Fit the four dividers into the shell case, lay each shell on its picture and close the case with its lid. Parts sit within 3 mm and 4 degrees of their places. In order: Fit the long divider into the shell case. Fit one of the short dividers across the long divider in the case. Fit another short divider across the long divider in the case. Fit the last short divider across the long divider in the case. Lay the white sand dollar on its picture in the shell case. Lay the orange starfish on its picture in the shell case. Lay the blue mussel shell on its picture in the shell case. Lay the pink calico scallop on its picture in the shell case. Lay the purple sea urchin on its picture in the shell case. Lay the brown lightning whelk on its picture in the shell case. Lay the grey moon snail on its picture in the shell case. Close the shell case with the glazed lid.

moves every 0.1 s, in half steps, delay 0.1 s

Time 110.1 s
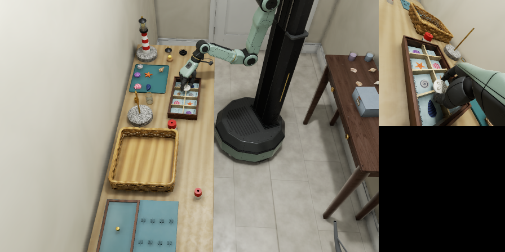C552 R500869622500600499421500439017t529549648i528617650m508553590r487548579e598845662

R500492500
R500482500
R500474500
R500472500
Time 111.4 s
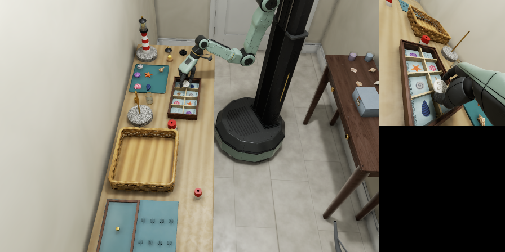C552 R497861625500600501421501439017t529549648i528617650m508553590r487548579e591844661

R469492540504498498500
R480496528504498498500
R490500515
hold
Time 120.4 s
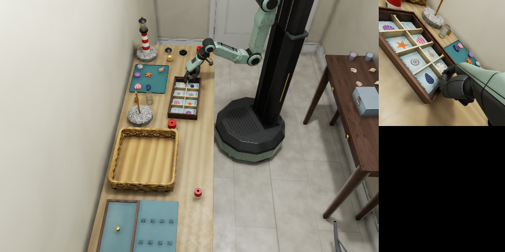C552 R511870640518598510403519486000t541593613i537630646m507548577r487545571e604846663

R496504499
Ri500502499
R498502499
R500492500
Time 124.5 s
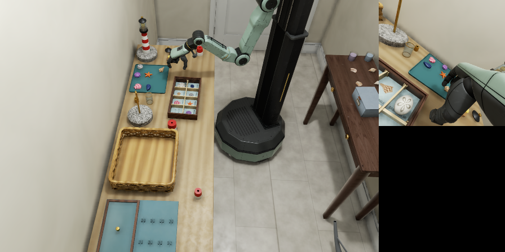C552 R475850646489599503402489515040t520515644i520595641m508553590r487549580e584842659

R424502517494532513500t501507487i502491489
R418508518494532505500t502507491i502491495
R416512519494534501500t501506496i500497499
R413518519496534495500i500496500
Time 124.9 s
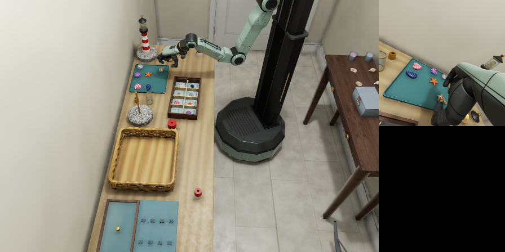C552 R460851649485599501408486536026t522524630i523585630m508553590r487549580e571838657

R416522519496532492500i500498500
R424524517497530490500
R432526516498528489500t500503500
R439532513498524489500t500501500i500498500m500500499
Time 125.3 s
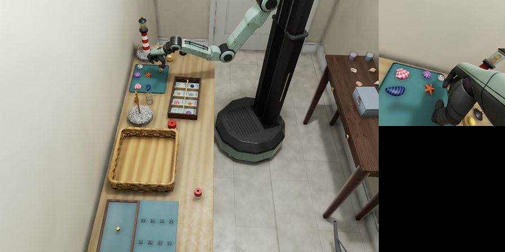C552 R443857653493600501419494558022t522527629i523583630m508553590r487549580e552827654

R449544510499520492500t501504499i501495499m500500497r500500498
R459550510500516493500t500502500i500501500m500499500r500499500
R475550507501510496500i500502500m500500501r500500501
R492544501r500500501
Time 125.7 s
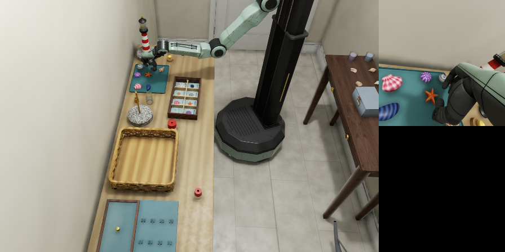C552 R432867656500600500428500569018t522530629i523582630m508552589r487548580e541818653

R500528500
R501510498
R500502500
R500502500
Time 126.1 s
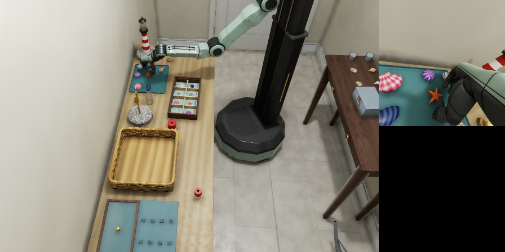C552 R432871656500600500428500569018t522530629i523583630m508553590r487548580e542818653

R500502500
hold
hold
R501514506498502499500
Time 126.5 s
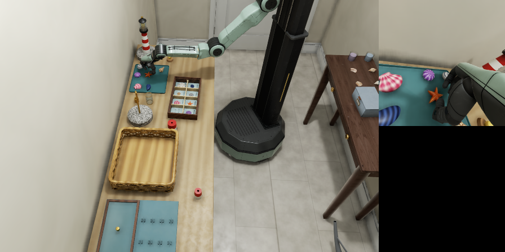C552 R432871656500600500428499569018t522530629i523583630m508553590r487548580e542818653

R502528511
R500536510
R499538504
R502530501
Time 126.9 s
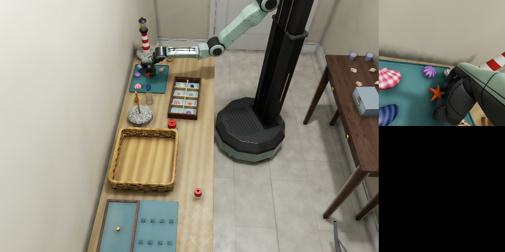C552 R432879657500600500428501570018t522530629i523583630m508553590r487548580e541818653

R500520500
R500510500
hold
hold
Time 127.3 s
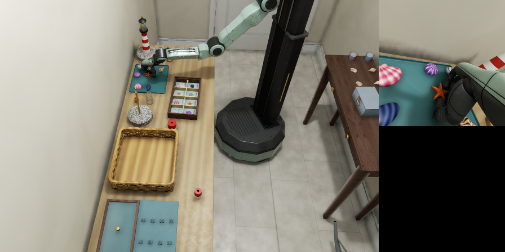C552 R432880658500600500428500570018t522530629i523582630m508553590r487548580e541818653

Rt500504500i500498501
Rt500505500i500496501
hold
Ri500496501
Ri500496501
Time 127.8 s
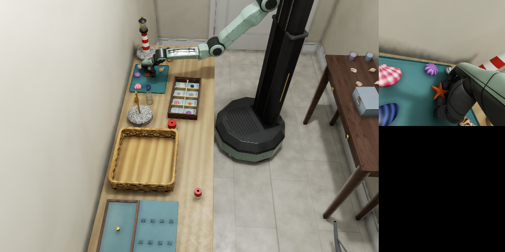C552 R432880658500600500428500570011t522535629i523578630m508553590r487548580e541818653

Rt500501500i500496501
Rt500499499i500499500
Rt501502498i501498499m500500497r500500497
Rm500499496r500500496
Rt500504499i500497500m500500496
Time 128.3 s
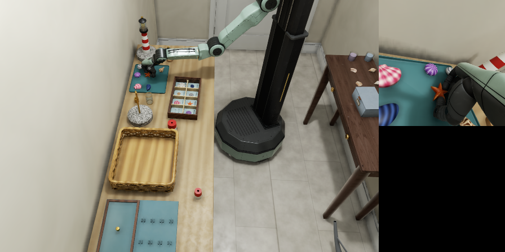C552 R432880658500600500428500570011t522534628i524576630m508553588r487548578e542818653

R501500498t500503499m500500496r500500496
R501494498m500500496
R501482498m500500496r500500497
R500464500m500500496r500501497
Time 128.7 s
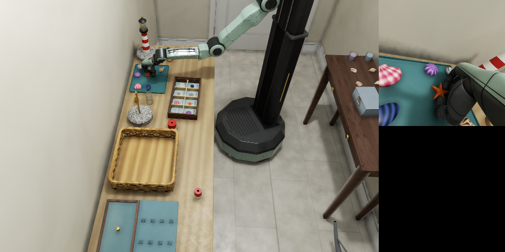C552 R432879657500600500428500570010t522535629i523576631m508552583r487548574e542819653

R502458501
R500460500m500501497r500501498
R499472502r500501498
R499486502
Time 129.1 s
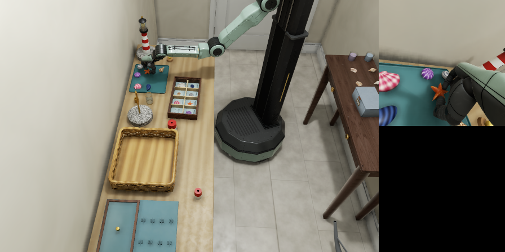C552 R432871657500600500428500570011t522535629i523576631m508553578r487550571e542818653

R500498500
hold
hold
R500500500
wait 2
R502480497499500502500i501496498r500501500
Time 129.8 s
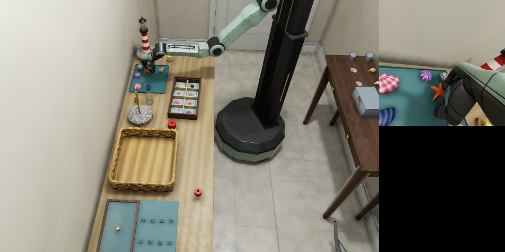C552 R432870658500600500428500570011t522535629i523576631m508553578r487550569e541818653

R509460491499496504500
R522462476500490514500
R534474463501484523500
R541480456500480527500
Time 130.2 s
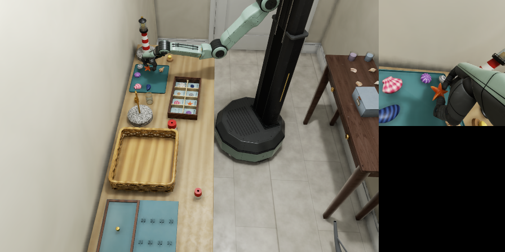C552 R436862653490599499424493565011t522535629i524576631m508553578r487551569e550825653

R544478452499478529500
R545478451499478529500
R545480451500478527500
R546482445500474524500
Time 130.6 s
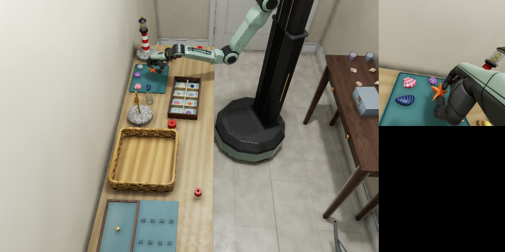C552 R446856641467594496417473549011t522535629i524576631m508553578r487551569e569836654

R551484438499472522500
R556486432503470517500
R558488428505468513500
R559492427506466509500
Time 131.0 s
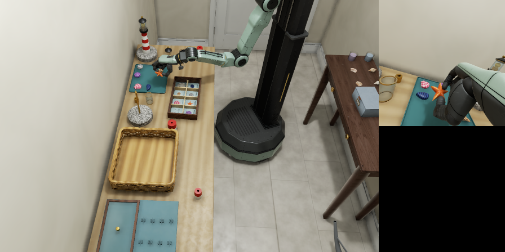C552 R458853625458590489412462528011t522535629i524576631m508553578r487551569e584842655

R558494426507464505500
R556496427506464502500
R554498428508464499500
R552502429509466494500
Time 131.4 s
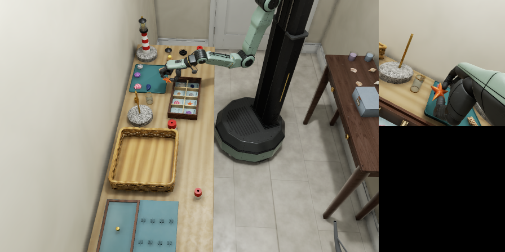C552 R470851609460590485408460501011t522535629i524576631m508553578r487551569e592844656

R551504431509466491500
R546508435512468486500t500502500
R542510441514470483500
R536512445514472480500
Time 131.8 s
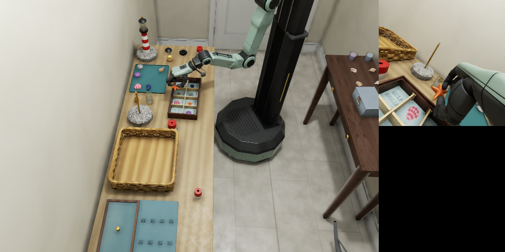C552 R481853595473595486408470476011t522534629i524576630m508553578r487551569e592844654

R531514449513474478500
R530516450515476476500
R531516453516478477500
R530522455516478477500
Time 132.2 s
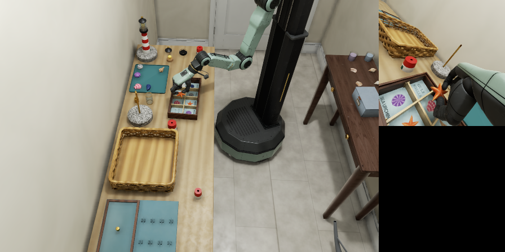C552 R488857586489599493409487460011t522534629i524576630m508553578r487551569e585841648

R527532458513478478500
R517540473508486486500
R505542489
R501528498
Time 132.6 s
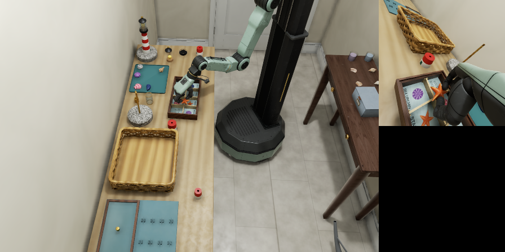C552 R492866580500600500414500450011t522534629i524576630m508553578r487551569e581840645

R502510501500500500500
hold
hold
hold
R499516502496496499500
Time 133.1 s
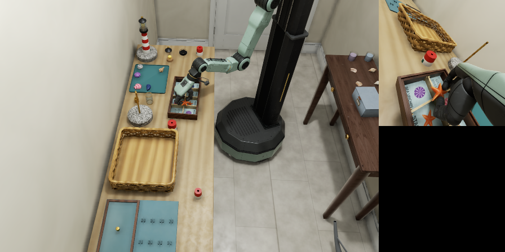C552 R492866580500600500414500450011t522534629i524576630m508553578r487551569e582840645

R497530500493494500500
R497528500494496501500
R498520499497498500500
R500512500
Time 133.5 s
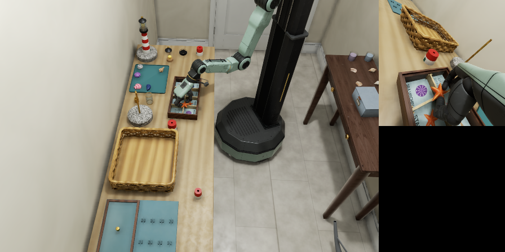C552 R492872580501600496415498447011t522534629i524576630m508553578r487551569e583841647

hold
hold
Rt500501499i500499499
Rt499500500i500499500
Rt500499500i500501500
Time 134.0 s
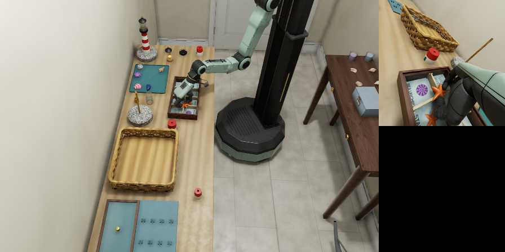C552 R492872580501600496415498447011t522534629i524576630m508553578r487551569e583841647

hold
Rt500498500i500502500
Rt500497500i499504500m500499503r500499503
Rt500496500i499506500m500499507r500498506
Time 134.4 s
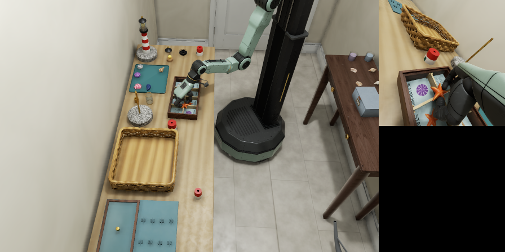C552 R492872580500600496415498447014t522533629i524577630m508553578r487551570e583841647

Rt500498500m500499508r500498507
Rm500500507r500499506
Rm500500505r500499504
R500494500
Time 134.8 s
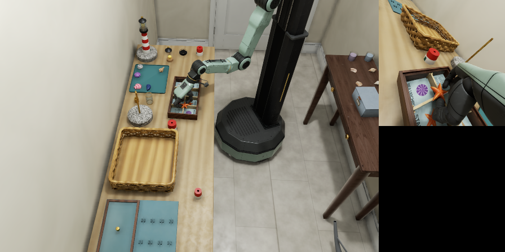C552 R492872580500600496415498447018t522530629i523583630m508552587r487549578e584841647

R500484500
R500470500r500500501
R500458500
R500456500
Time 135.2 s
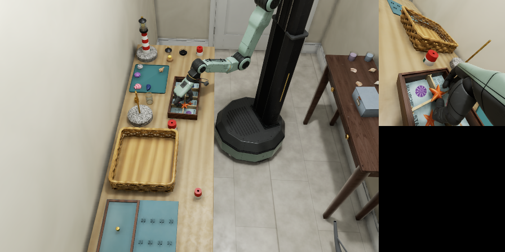C552 R492867580500600496415498447018t522530629i523583630m508552589r487548579e582840646

R500460500
R500474500
R499488502
hold
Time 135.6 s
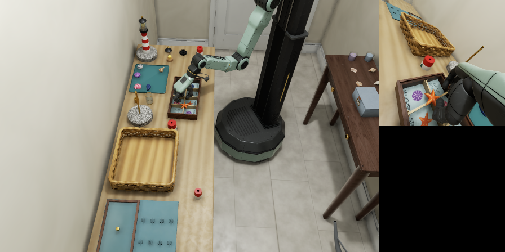C552 R492860580500600496415498447018t522530629i523583630m508552589r487548580e580839645

hold
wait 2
Rt500499501i499501503
Rt501493509i498510512
Rt501479518i497525518
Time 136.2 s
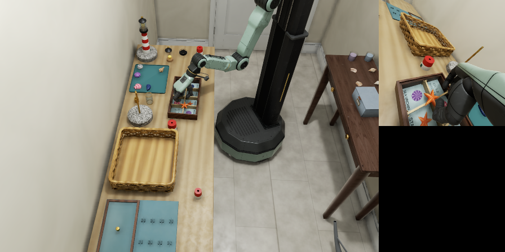C552 R492860580500600496415498447027t523525635i521590640m508552589r487548580e580839645

Rt501466517i498533514
Rt498467508i500526505
Rt497479500
Ri500507499
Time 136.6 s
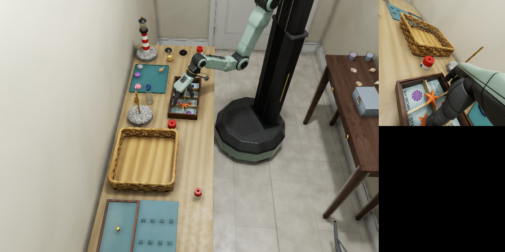C552 R492860580500600496415498447077t521490648i520621649m508552589r487548580e580839645

hold
hold
R501500498505500503500t500503501i500496501
R502500497511500505500t500509501i500490502
